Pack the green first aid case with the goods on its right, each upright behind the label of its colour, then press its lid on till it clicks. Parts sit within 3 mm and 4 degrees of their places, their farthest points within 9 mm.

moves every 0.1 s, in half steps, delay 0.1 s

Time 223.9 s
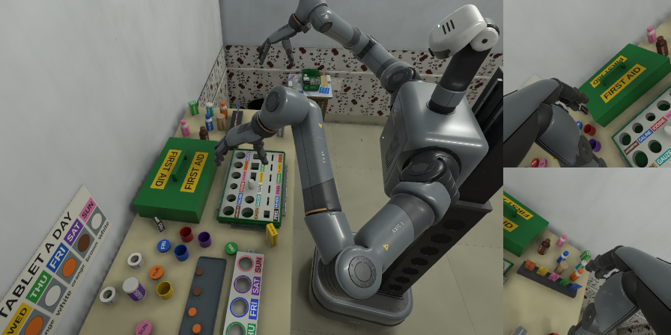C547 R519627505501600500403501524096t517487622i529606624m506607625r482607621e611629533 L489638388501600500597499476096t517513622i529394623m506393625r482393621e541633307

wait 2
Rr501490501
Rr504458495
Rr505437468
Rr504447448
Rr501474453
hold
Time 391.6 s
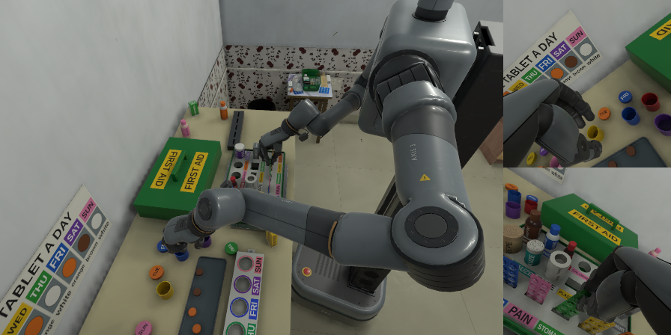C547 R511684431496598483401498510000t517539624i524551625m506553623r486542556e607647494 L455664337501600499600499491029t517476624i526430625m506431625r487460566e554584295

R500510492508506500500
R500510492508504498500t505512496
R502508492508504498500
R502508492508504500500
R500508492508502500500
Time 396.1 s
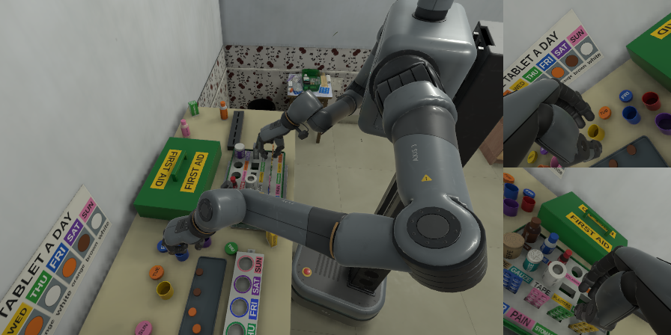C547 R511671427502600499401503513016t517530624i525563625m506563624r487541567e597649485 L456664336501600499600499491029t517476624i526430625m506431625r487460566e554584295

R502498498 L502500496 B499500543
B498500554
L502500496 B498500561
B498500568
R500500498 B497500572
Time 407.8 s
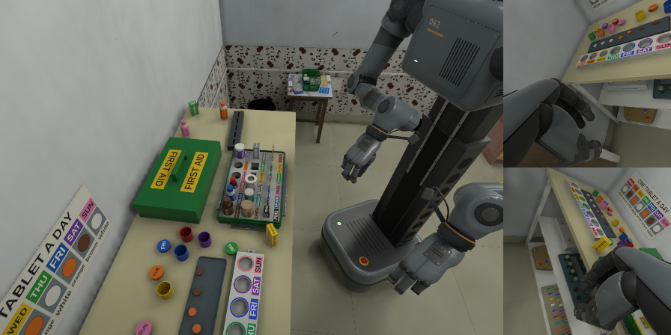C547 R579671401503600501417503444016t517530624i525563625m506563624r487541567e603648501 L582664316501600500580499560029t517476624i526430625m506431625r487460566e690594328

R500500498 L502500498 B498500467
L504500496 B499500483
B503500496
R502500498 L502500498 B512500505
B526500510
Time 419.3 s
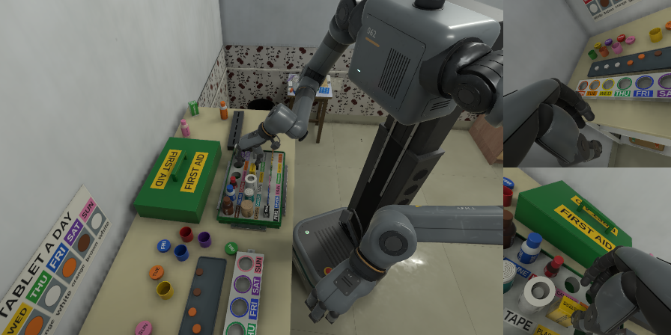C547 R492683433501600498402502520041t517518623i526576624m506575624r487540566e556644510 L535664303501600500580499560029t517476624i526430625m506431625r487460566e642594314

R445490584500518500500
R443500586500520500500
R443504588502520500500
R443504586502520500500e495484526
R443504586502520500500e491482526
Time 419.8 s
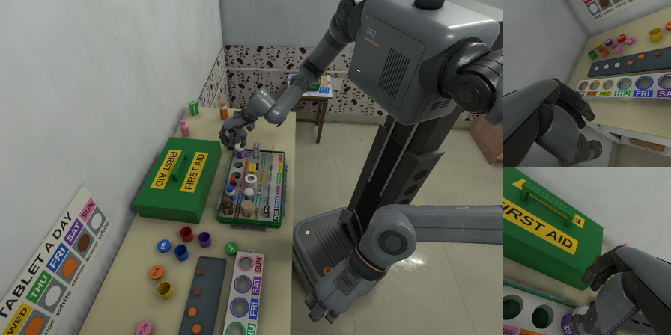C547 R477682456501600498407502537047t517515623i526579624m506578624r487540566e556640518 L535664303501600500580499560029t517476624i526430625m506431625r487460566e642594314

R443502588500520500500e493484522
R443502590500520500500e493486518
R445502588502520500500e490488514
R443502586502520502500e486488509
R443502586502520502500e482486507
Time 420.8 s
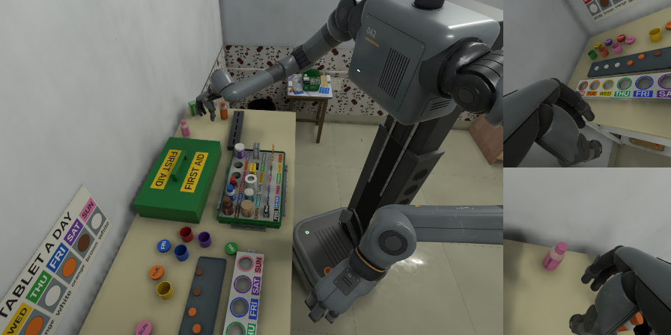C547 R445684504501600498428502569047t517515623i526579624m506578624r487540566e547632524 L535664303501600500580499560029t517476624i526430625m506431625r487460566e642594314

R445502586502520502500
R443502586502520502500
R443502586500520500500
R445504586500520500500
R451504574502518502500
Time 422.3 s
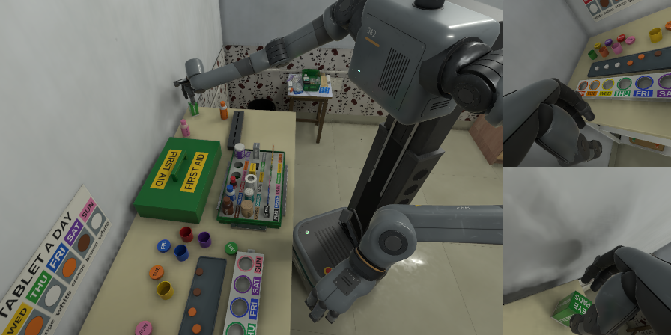C547 R421691541501600499451501587045t517516623i526578624m506577624r487540566e521620510 L535664303501600500580499560029t517476624i526430625m506431625r487460566e642594314

R500532500t500504500i500496500m500495500
R500518500t500503500i500496500m500495500
Rt500503500i500496500m500495500
Rt500503500m500495500
Rt500503500i500496500m500495500
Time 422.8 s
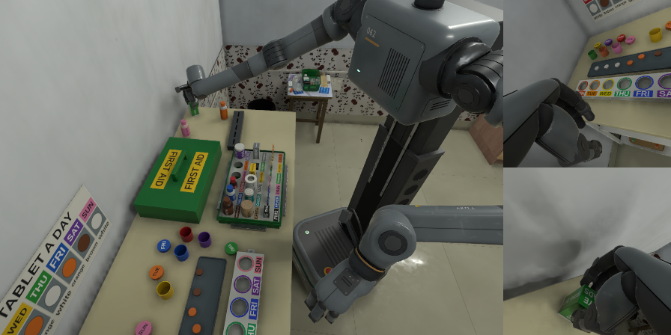C547 R421696541500600500451501587032t517521623i526571624m506569624r487540566e519620505 L535664303501600500580499560029t517476624i526430625m506431625r487460566e642594314

Rt500503500m500495500
Rt500499500i500497500m500500501
Ri500497501m500501500
Ri500497500
Ri500496500
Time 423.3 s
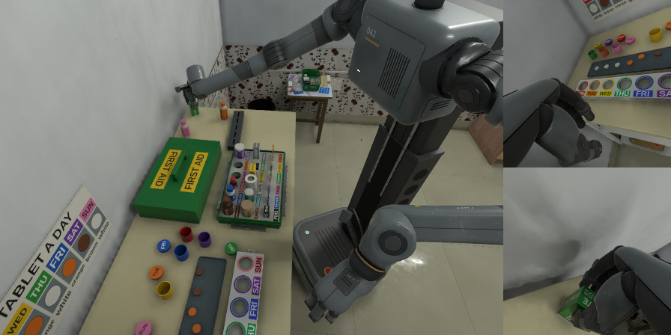C547 R421696541500600500451501587029t517521623i525567625m506567625r487540566e519620505 L535664303501600500580499560029t517476624i526430625m506431625r487460566e642594314

Rt500501500i500499499m500499499
Rt500505500i500498500m500497499
R498502500t501510499i500497499m500495499r500500497
Rt501511498i500495499m500495499
Rr500500497
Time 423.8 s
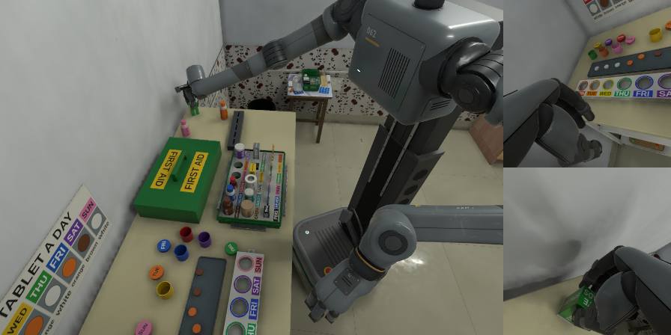C547 R421696541500600500451501587026t517523623i525566625m506566624r487541565e518619504 L535664303501600500580499560029t517476624i526430625m506431625r487460566e642594314

Rt501510498i499494499m500495498r500500497
Rr500500497
R500490500
R500472500r500500497
R504450492500498500500e530508551
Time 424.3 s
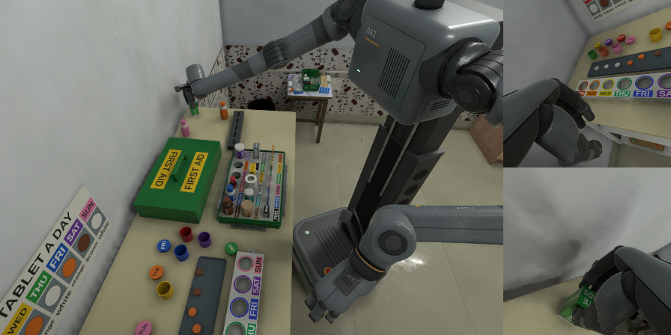C547 R421695541500600500451501587025t517523623i525565625m506565624r487541561e519619505 L535664303501600500580499560029t517476624i526430625m506431625r487460566e642594314

R515432479500494500500
R531434459500488500500r500501498
R548454436500482500500
R559472420500480498500
R563482416498478498500r500501499
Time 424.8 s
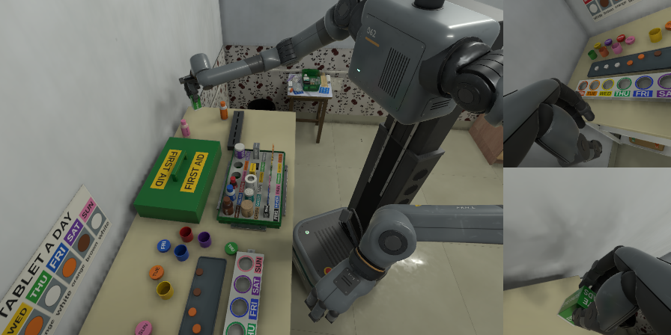C547 R429680530500600500442500582025t517523623i525565625m506565624r487541558e532624520 L535664303501600500580499560029t517476624i526430625m506431625r487460566e642594314

R563488416498476498500e557518530
R565490416498476498500e551514526
R565488416498478500500e545512520
R565488416500478500500
R563490416500478498500
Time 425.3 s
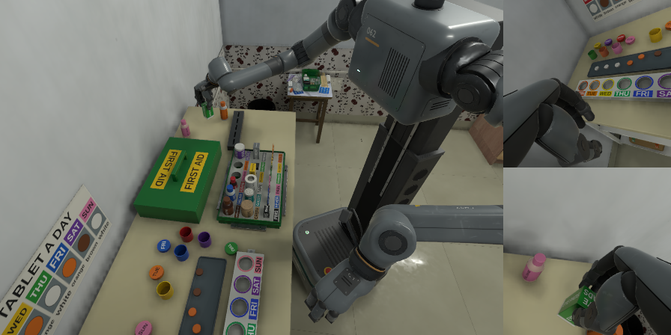C547 R447676508500600500426500568025t517523623i525565625m506565624r486542557e547629528 L535664303501600500580499560029t517476624i526430625m506431625r487460566e642594314

R563490416498478498500
R563490414498476498500
R563488418500478498500e522506505
R563488418500478498500e516504503
R563488416498478500500e516506499
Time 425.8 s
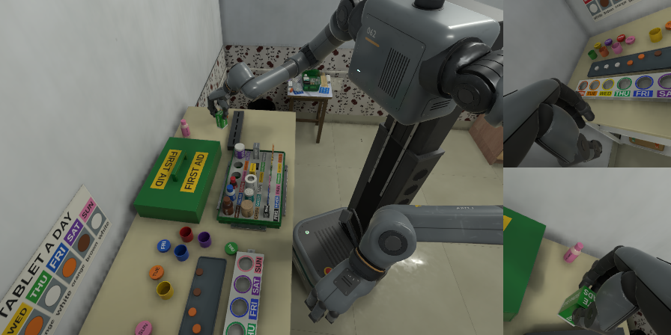C547 R464672485500600500414500551025t517523623i525565625m506565624r486542557e556632529 L535664303501600500580499560029t517476624i526430625m506431625r487460566e642594314

R563490416498478500500e512510494
R563488418500476498500e506510492
R563488418500476498500e502510488
R563488418498478500500e501512484
R563490420498478500500e499514480
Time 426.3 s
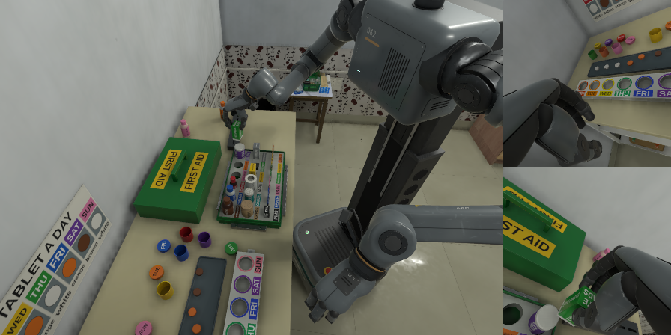C547 R481669462500600499405500531025t517523623i525565625m506565624r486542557e558635527 L535664303501600500580499560029t517476624i526430625m506431625r487460566e642594314

R563492420500478498500e495514476
R557506428500480498500e495514476
R542526441498484500500e501512482
R527548463498490500500e508510490
R513564484e512504496
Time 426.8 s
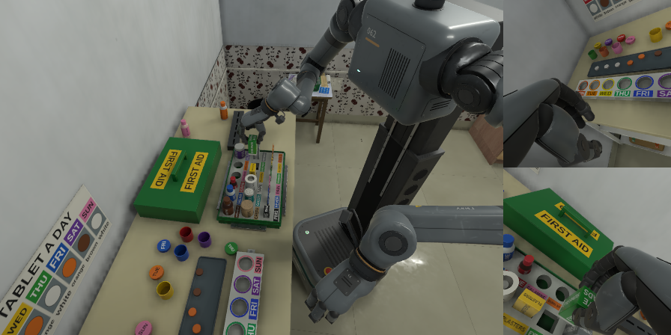C547 R495670444500600499401500514025t517523623i525565625m506565624r486542557e558638522 L535664303501600500580499560029t517476624i526430625m506431625r487460566e642594314

R504566498
R500554502
R500534500
R500514500
hold
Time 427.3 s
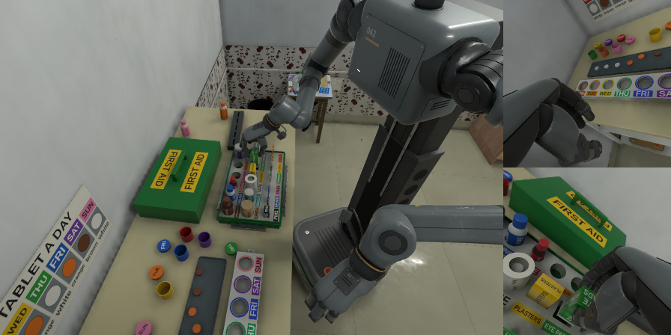C547 R497685442500600499401501513025t517523623i525565625m506565624r486542557e561639521 L535664303501600500580499560029t517476624i526430625m506431625r487460566e642594314

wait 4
R500498500
hold
hold
hold
R498502500500498500500
R498506500498496498500
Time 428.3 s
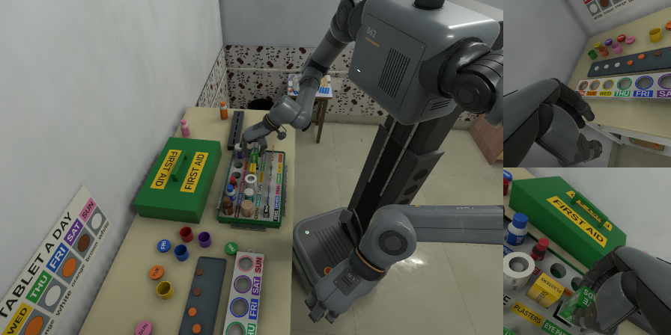C547 R497685442500600499401501513025t517523623i525565625m506565624r486542557e561639521 L535664303501600500580499560029t517476624i526430625m506431625r487460566e642594314

R498510500498496498500
R498510500498496500500
R498510500
R500512502
R500512500
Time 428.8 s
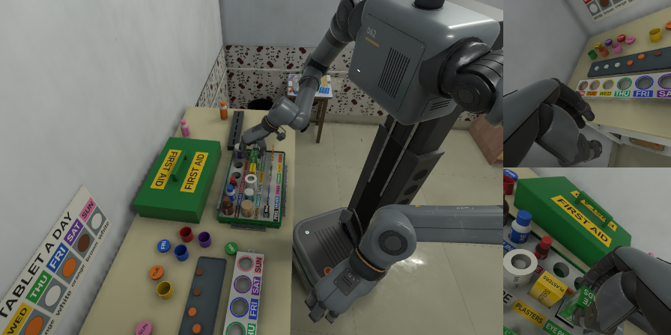C547 R496687442501600497400501509025t517523623i525565625m506565624r486542557e561639522 L535664303501600500580499560029t517476624i526430625m506431625r487460566e642594314

R500512500
R500510500
R500510500
R500510500
R500512500
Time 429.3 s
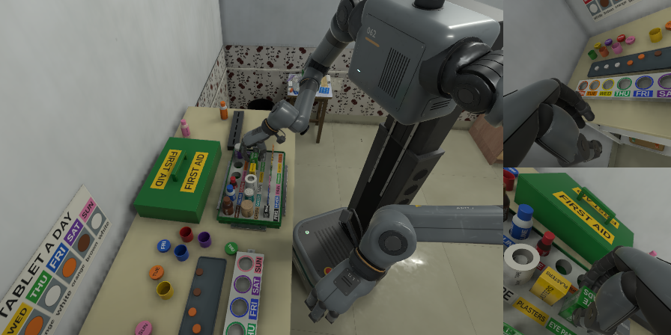C547 R496690442501600497400501510025t517523623i525565625m506565624r486542557e561639522 L535664303501600500580499560029t517476624i526430625m506431625r487460566e642594314

R500512500
R500510500
R500510500
R500512500
R500508500
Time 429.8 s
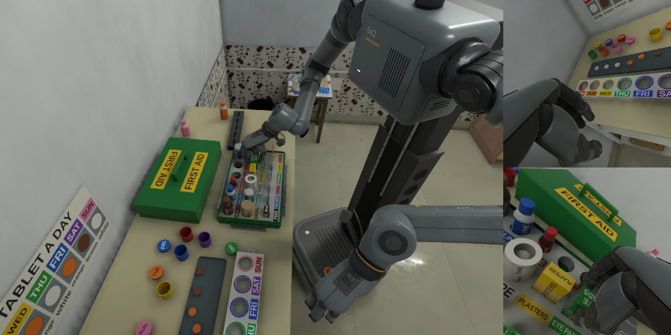C547 R496693442501600497400501510025t517523623i525565625m506565624r486542557e562640522 L535664303501600500580499560029t517476624i526430625m506431625r487460566e642594314

hold
hold
R500502500t500507499i500496499m500497500
Rt500502500i500499500m500499500
Rt500499500i500501500m500501500
Rt500499500i500502500m500502500
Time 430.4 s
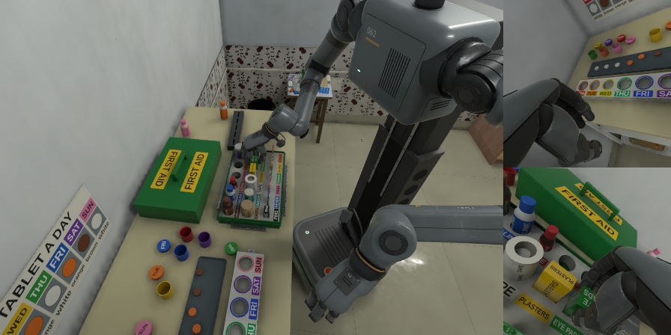C547 R496694442501600497400501510026t517523624i525565625m506565624r486542557e562640521 L535664303501600500580499560029t517476624i526430625m506431625r487460566e642594314

Rt500498500i500503500m500503500
R498502500t500498500i500503500m500503500
Rt500494500i501509500m500508500r500499502
Rr500499505
Rt500497500m500506500r500498506
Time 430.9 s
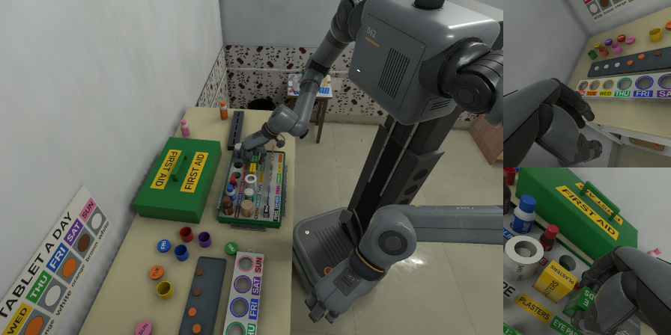C547 R496695442501600497400501509038t517518624i526572625m506571624r487542558e562640521 L535664303501600500580499560029t517476624i526430625m506431625r487460566e642594314

Rt500501500i500502500r500499506
R500496500r500499505
R500480500e492494506
R496460504t500502500i500499500r500500502
R480444513500498500500m500499500r500500501
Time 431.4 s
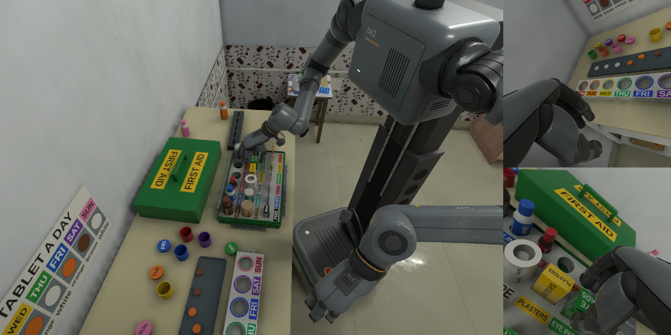C547 R496691442501600497400501509042t517518624i526576625m506575624r487540566e561639522 L535664303501600500580499560029t517476624i526430625m506431625r487460566e642594314

R461440529500494500500
R440458546500492500500
R424482557502490500500
R416494563502488500500e471460535
R416498565500488500500e471460533
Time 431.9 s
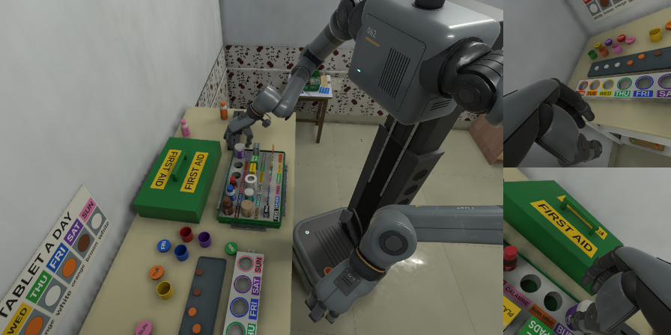C547 R484681451501600498400501504040t517519624i526575625m506575624r487540566e556633528 L535664303501600500580499560029t517476624i526430625m506431625r487460566e642594314

R416500563500490500500e475464527
R416500565500490502500e473466521
R418498563500490502500
R420500563500488500500
R416498565500488500500
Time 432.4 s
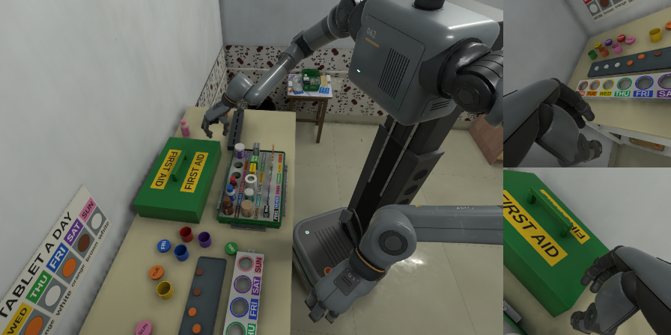C547 R458682470502600498400501492040t517519624i526575625m506575624r487540566e549623535 L535664303501600500580499560029t517476624i526430625m506431625r487460566e642594314

R416500565500490502500
R418500563500490502500
R420500563502490502500
R418498563502490502500
R420500563500488500500
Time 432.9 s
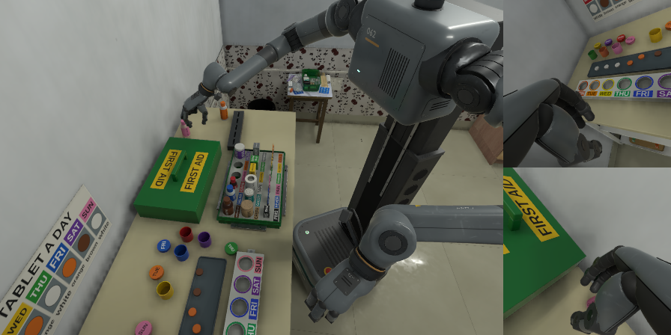C547 R435682488501600499402501481040t517519624i526575625m506575624r487540566e539616535 L535664303501600500580499560029t517476624i526430625m506431625r487460566e642594314

R430502554500490500500
R440502546502492502500
R459510533
R477514519500498500500
R492512508500498500500
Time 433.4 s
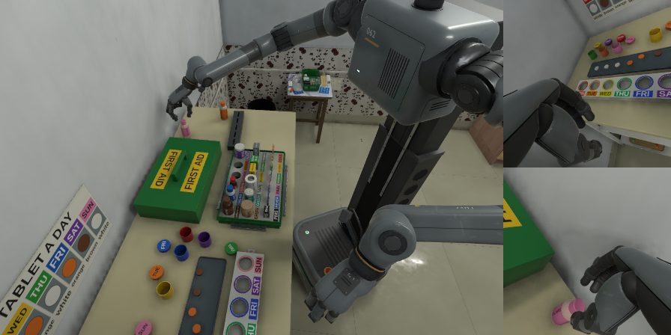C547 R419684500501600499404501474040t517519624i526575625m506575624r487540566e527612527 L535664303501600500580499560029t517476624i526430625m506431625r487460566e642594314

R498504502
hold
hold
R500514500t500503500i500496500m500498500
R500528500t500505500i499494500m500495500
